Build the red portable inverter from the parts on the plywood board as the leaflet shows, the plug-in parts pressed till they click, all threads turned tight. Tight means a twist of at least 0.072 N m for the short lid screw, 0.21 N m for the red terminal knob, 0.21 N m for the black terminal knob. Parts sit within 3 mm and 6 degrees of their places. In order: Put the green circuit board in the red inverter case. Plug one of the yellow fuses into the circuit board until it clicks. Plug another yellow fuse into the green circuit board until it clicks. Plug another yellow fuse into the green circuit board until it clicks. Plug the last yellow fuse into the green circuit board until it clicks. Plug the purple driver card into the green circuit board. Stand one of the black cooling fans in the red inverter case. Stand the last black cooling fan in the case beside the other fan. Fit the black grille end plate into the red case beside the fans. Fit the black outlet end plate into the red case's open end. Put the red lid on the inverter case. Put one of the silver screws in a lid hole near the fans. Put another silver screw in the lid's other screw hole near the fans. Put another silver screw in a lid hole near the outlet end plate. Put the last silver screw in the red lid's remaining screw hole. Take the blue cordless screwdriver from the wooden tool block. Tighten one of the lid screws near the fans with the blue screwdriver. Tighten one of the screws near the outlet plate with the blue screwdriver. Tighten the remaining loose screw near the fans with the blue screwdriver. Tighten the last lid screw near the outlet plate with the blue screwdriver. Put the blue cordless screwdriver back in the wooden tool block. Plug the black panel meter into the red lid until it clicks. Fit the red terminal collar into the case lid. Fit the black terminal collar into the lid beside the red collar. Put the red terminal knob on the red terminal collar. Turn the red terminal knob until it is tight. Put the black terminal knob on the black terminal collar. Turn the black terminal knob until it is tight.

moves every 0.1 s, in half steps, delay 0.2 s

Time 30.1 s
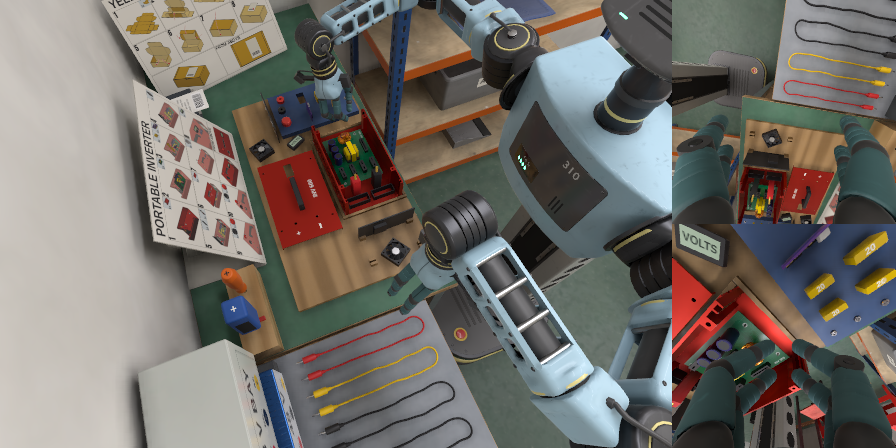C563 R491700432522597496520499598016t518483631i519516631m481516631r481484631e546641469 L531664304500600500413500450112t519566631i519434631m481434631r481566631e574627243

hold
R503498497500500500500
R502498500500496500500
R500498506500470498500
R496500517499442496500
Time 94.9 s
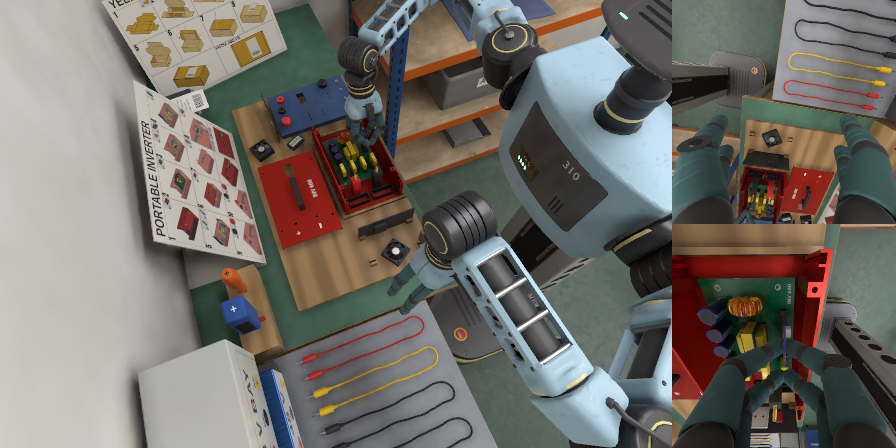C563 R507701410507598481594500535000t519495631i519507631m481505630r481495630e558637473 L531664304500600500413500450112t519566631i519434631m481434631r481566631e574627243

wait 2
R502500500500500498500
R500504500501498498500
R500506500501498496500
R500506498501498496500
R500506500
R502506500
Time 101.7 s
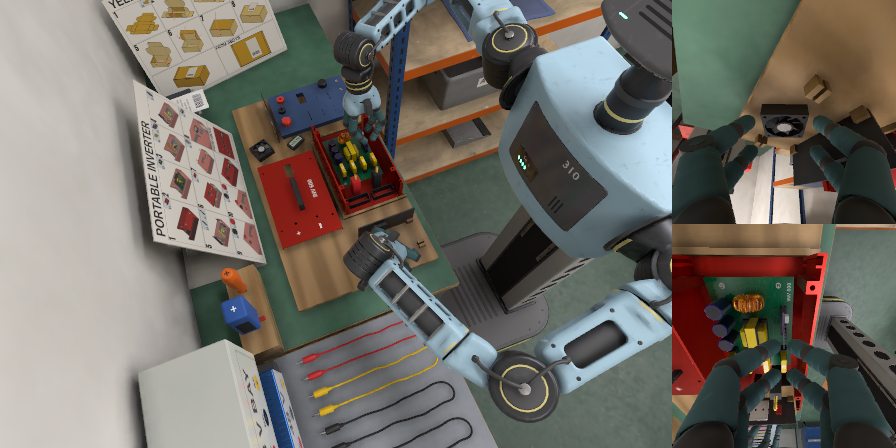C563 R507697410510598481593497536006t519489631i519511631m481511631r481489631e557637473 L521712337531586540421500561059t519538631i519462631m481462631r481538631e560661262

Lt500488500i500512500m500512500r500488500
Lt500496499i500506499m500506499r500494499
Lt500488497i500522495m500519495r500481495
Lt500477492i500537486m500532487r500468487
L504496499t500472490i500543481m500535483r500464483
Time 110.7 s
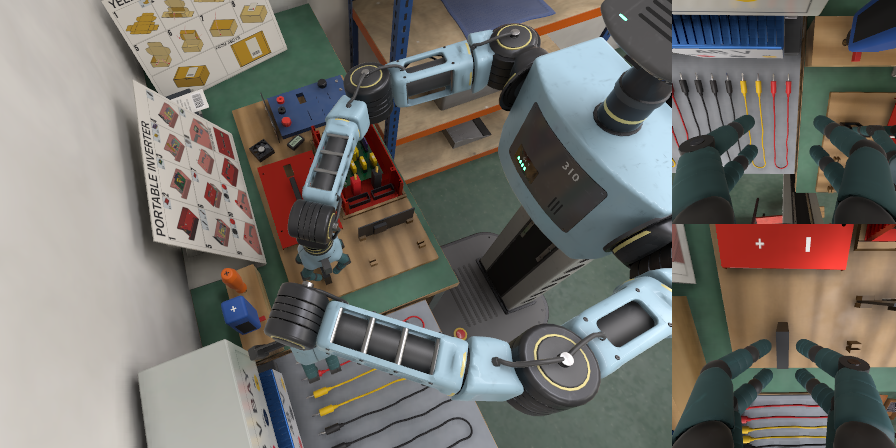C563 R481703325500600500593500536024t519479631i519520631m481520631r481479631e509649397 L481677279500600500465500594060t519538631i519462631m481462631r481537631e556628264

R502514501t500505500i500496500m500495500r500506500
hold
Rt500505500i500496500
Rt500505500i500496500m500495500r500506500
Rt500505500i500496500m500495500
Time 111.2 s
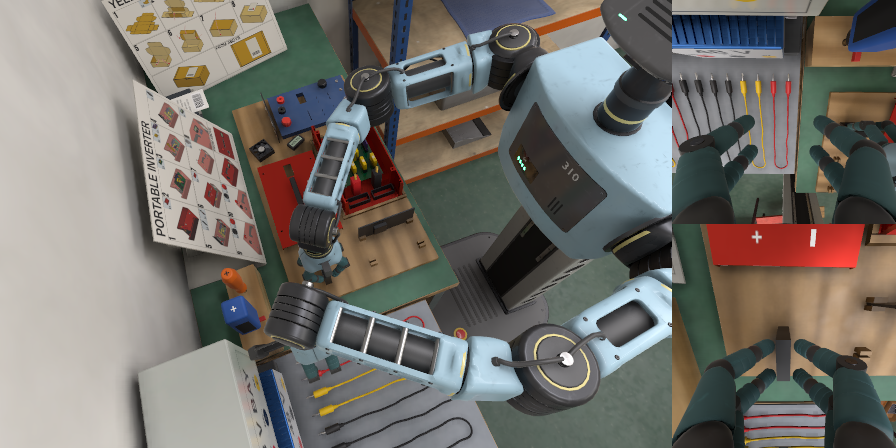C563 R481707325500600500593500536016t519484631i519517631m481516631r481484631e509651397 L481677279500600500465500594060t519538631i519462631m481462631r481537631e556628264

Ri500496500
Rt500503498i500495498m500495498r500506497
Rt500511495i500484493m500483492r500518491
R500494502t500517491i500474487m500474486r500527485
R500470502t500518491i500473485m500472484r500529484
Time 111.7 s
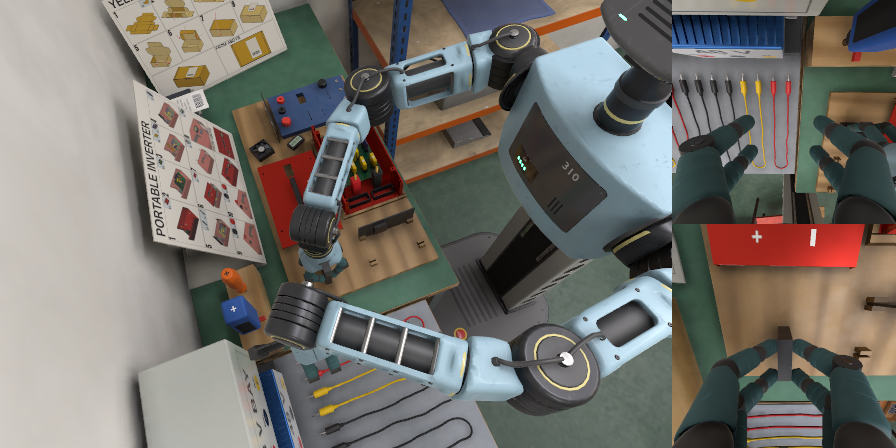C563 R481707325500600500593500536011t519487631i519515631m481514631r481487631e509651397 L481677279500600500465500594060t519538631i519462631m481462631r481537631e556628264

R502442501t500519491i500471484m500471483r500529483
R502414501t500518491m500470483r500530483
R505402505
R509402518500490500500i500471483m500470482
R517416535500474500500
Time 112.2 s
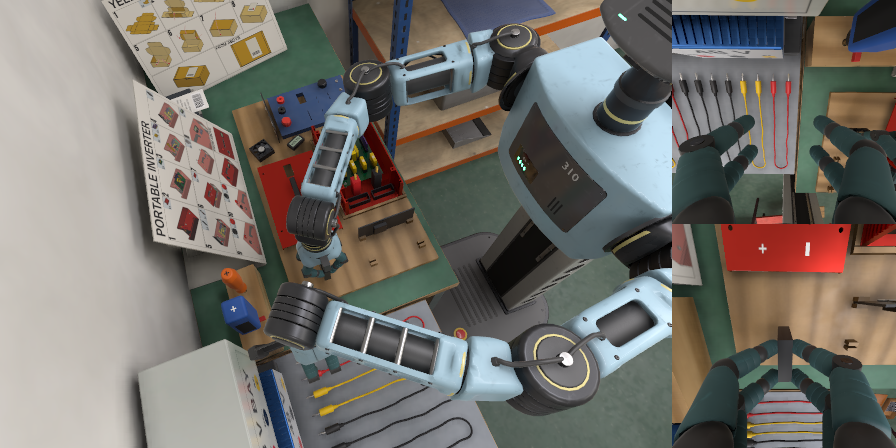C563 R481697325500600500593500536008t519489630i519514630m481513631r481488631e509647397 L481677279500600500465500594060t519538631i519462631m481462631r481537631e556628264

R526442555500452500500
R532466570502432500500
R537484581502420500500
R538494587502416500500
R541498591501416498500
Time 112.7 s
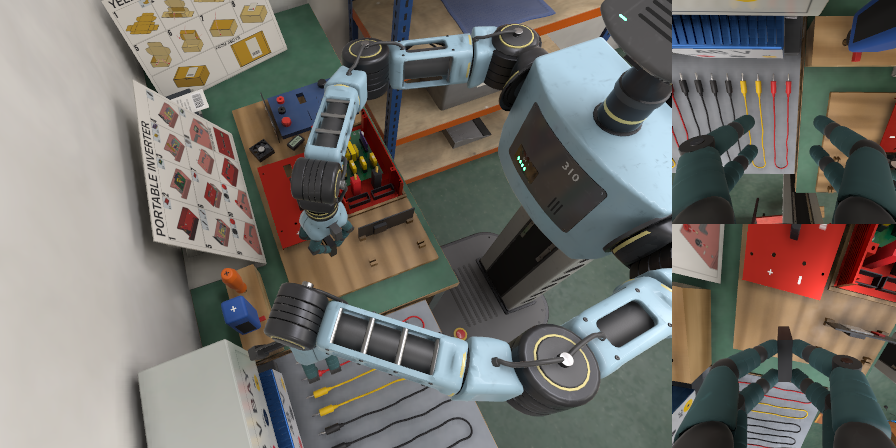C563 R485683335499600499579501561008t519489630i519513630m481513631r481488631e507641406 L481677279500600500465500594060t519538631i519462631m481462631r481537631e556628264

R542500593501414498500
R544500592501414498500
R544502592501414498500
R541502591502414500500
R541504589502416500500
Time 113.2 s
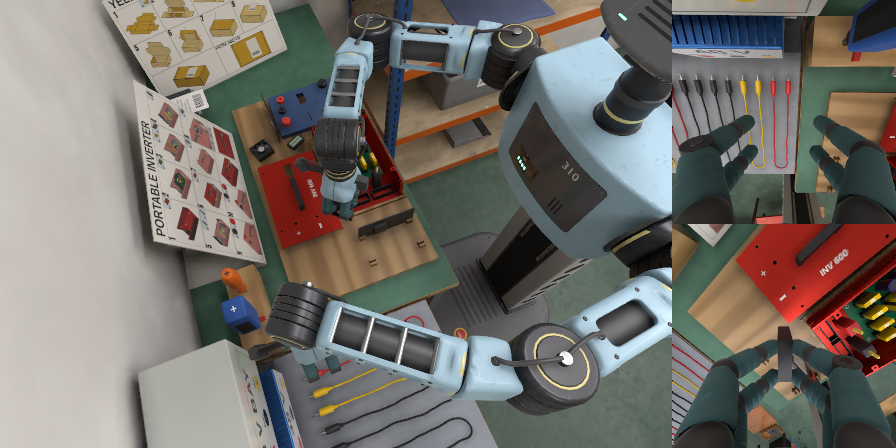C563 R494682354499600499528501596008t519489630i519513630m481513631r481488631e510642426 L481677279500600500465500594060t519538631i519462631m481462631r481537631e556628264

R536516580502420500500
R533532568501428498500
R524554548501450498500
R516570531 L502500500
R510570516
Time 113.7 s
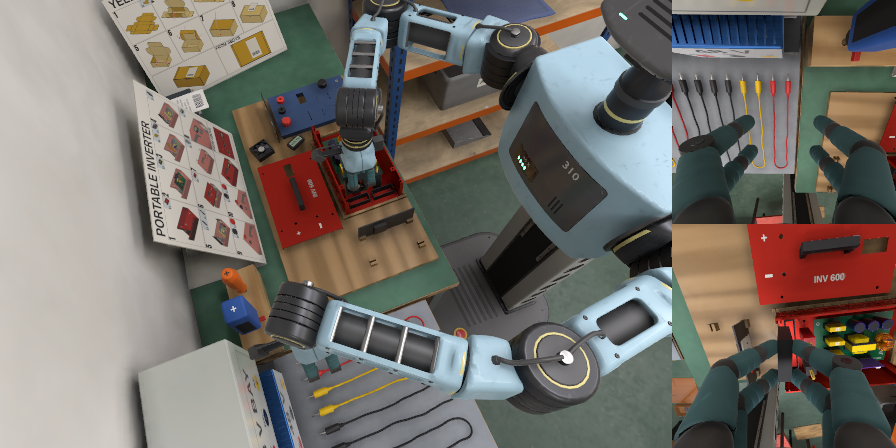C563 R501686371499600499470501596008t519489630i519513630m481513631r481488631e518643444 L481676280500600500465500594060t519538631i519462631m481462631r481537631e556628264

R506560507
R504542501
R502526500
R502514500
hold
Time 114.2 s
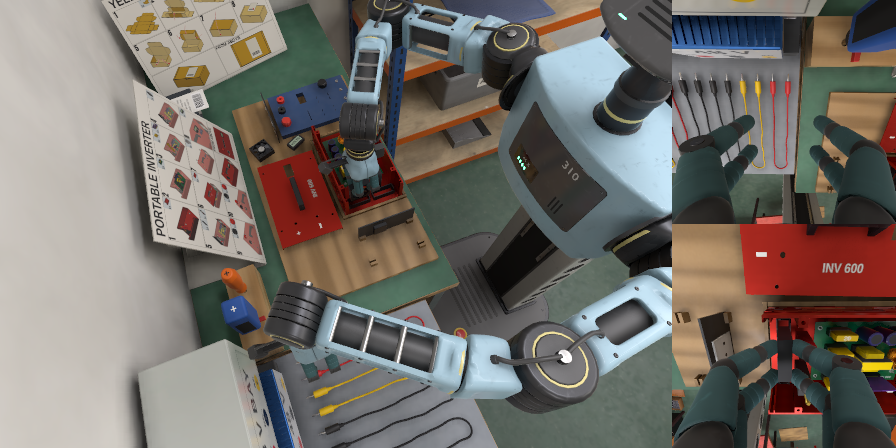C563 R502699374500600500464500593008t519489630i519513630m481513631r481488631e522648448 L480677280500600500465500594060t519538631i519462631m481462631r481537631e556628264

hold
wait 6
R503500497
hold
hold
R502498500
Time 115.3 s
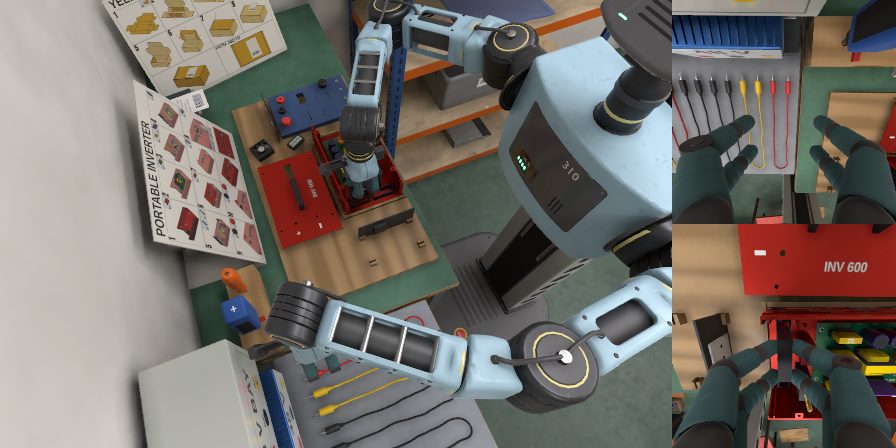C563 R503700374500600500465500593008t519489630i519513630m481513631r481488631e522648448 L480677280500600500465500594060t519538631i519462631m481462631r481537631e556628264

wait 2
R501500498502500501500e494494491
R501504496506498500500
R499506496506498500500
R499506496506498500500
R500508498
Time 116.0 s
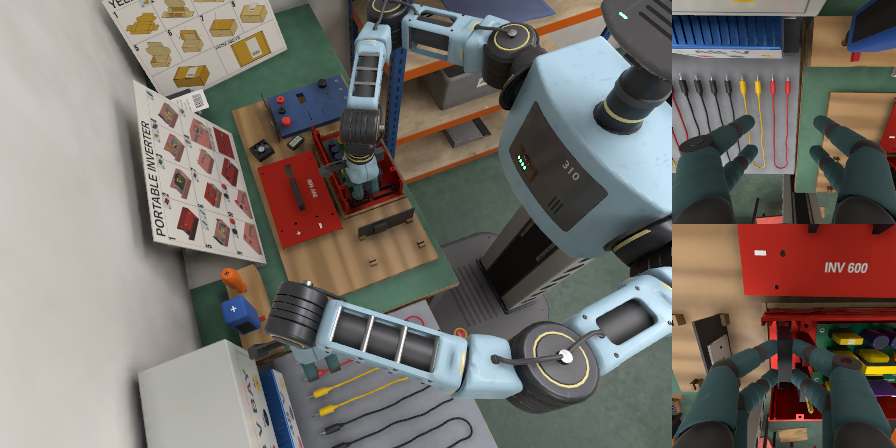C563 R502701373500600501464499593008t519489630i519513630m481513631r481488631e521648447 L481677280500600500465500594060t519538631i519462631m481462631r481537631e556628264

R501512498502500501500
R502516500
R502516500
R502516500
R502516500
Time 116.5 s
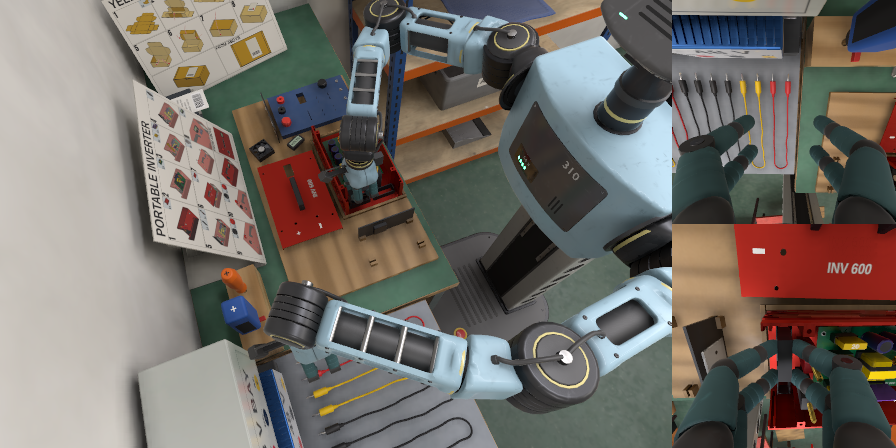C563 R502703373500600504464496593008t519489630i519513630m481513631r481488631e520649446 L481677280500600500465500594060t519538631i519462631m481462631r481537631e556628264

R502516500
R502512500
R502508500
hold
hold
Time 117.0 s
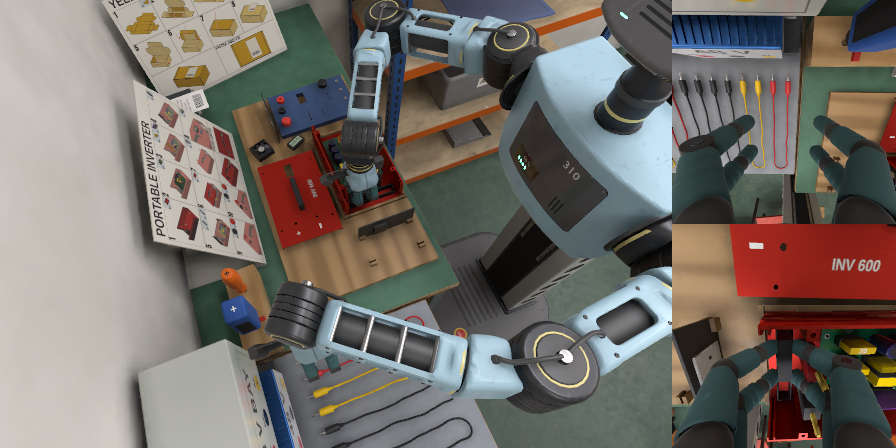C563 R502706373499600504464496593008t519489630i519513630m481513631r481488631e520650445 L481677280500600500465500594060t519538631i519462631m481462631r481537631e556628264

Rt500520490i500467479m500466478r500533479
R500500500t500516492i500474485m500473484r500527485
Rt500505498i500491496m500490496r500510496
Rt500499500i500501500m500501500r500499500
Rt500497500i500503500m500503500r500497500
Rt500495500i500505500m500505500r500495500
R500500500t500493500i500507500m500507500r500493500
Ri500505501m500508501r500493500
Rt500496501i500502501m500508501r500496500
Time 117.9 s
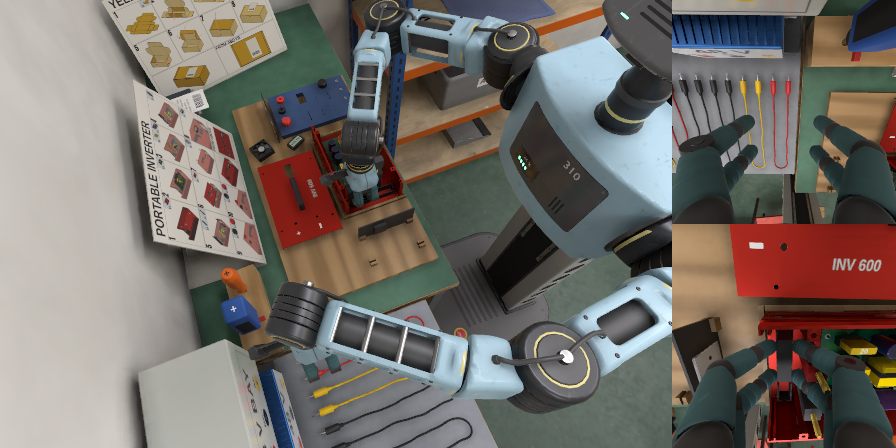C563 R502707373499600504464496593019t519483630i519518630m481516630r481483631e520650445 L481677279500600500465500594060t519538631i519462631m481462631r481537631e556628265

R500496500m500507501
R500484500m500507501
R500470500
R500460500
R502456500t500494500i500506500m500508500r500494500
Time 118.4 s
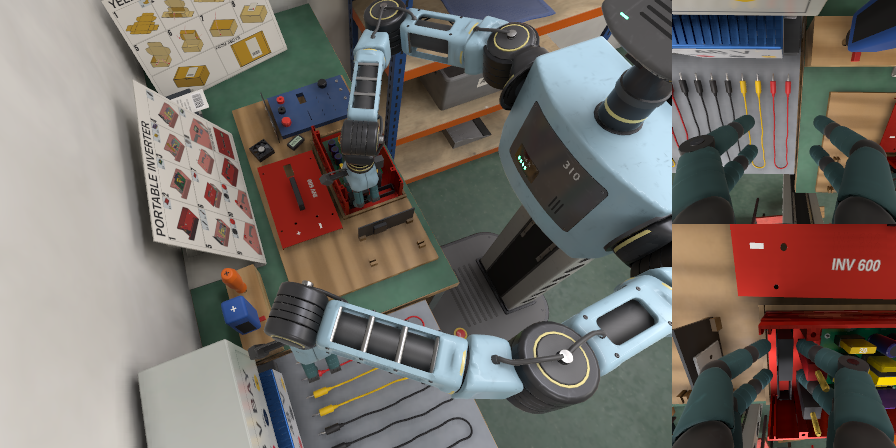C563 R502706373499600504464496593025t519479631i519521631m481523631r481479631e520650445 L481677280500600500465500594060t519538631i519462631m481462631r481537631e556628265

R500452500t500483500i500518500m500520499r500483500
R497446503500502500500i500517500m500522498
R482444511498518499500m500510500
R468444520493536496500m500501500
R450458531490560494500m500495501
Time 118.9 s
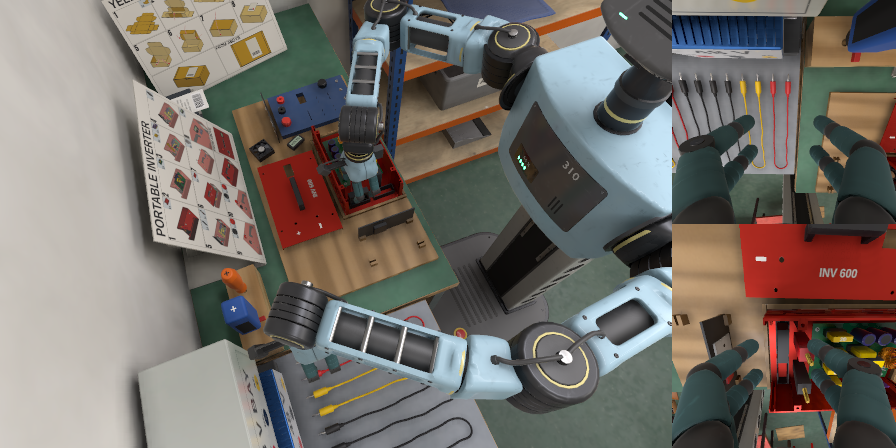C563 R501694374499600503466497594056t519463631i519536632m481543631r481465631e520646446 L480677279500600500465500594060t519538631i519462631m481462631r481537631e556628264

R439476538486574493500m500496500
R432490540484584494500
R428496543484586492500
R429498545484588492500
R429498545484588494500
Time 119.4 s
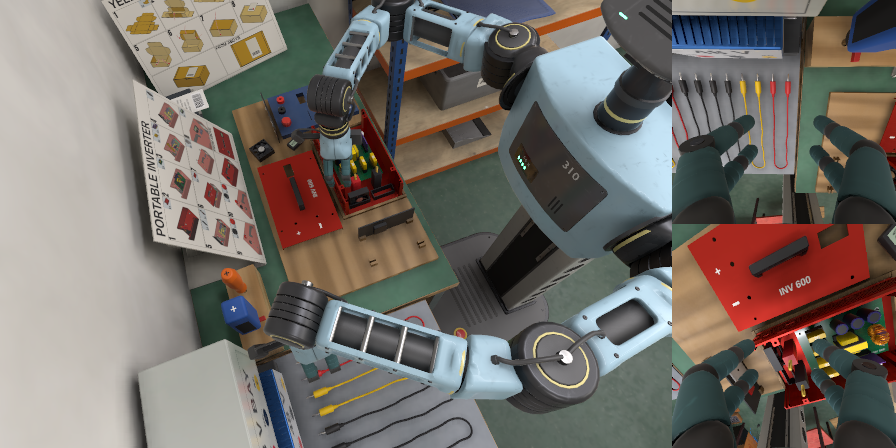C563 R489689380503600493512506599059t519462631i519538631m481539631r481463631e523644450 L480677280500600500465500594060t519538631i519462631m481462631r481537631e556628264

R429500545484588494500
R428498543484588494500
R428500543484588494500
R428498543484588494500
R429500545484586494500e503492505
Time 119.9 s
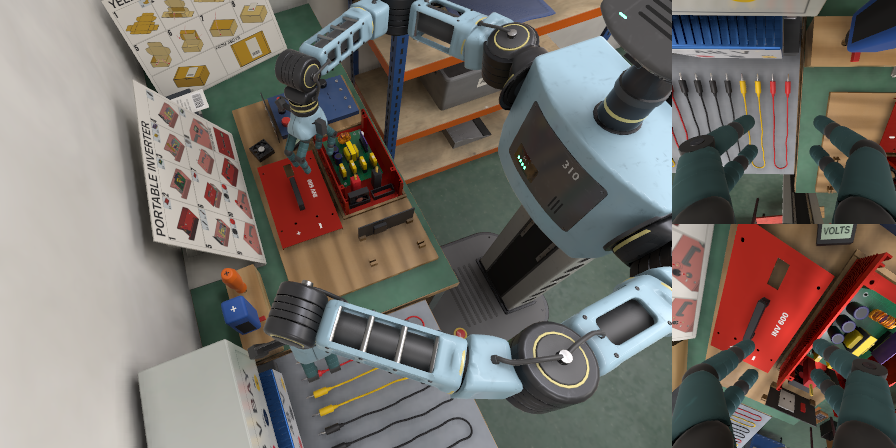C563 R473689390501598479571514569059t519462631i519538631m481538631r481462631e527645455 L480677280500600500465500594060t519538631i519462631m481462631r481537631e556628264

R428498543484586494500e500492502
R428498543484588494500e498494499
R428498543486588493500e494504493
R428498543486588493500e491506490
R430500540486588493500e489502488
